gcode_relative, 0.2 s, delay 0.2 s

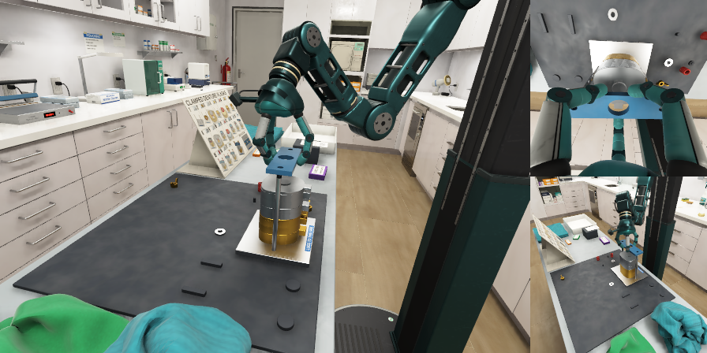R 439 230 1090, -4 2 -100, -55 -84 0, 50, tips 0 -28 149, 21 12 148, -41 24 153. Base. Camera 397 826 1287, 10 -92 -38, -99 -13 5

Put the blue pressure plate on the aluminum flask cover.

G91 G1 X-0.8 Y0.4 Z-4.3 A0.0 B0.0 C0.0 S35.2
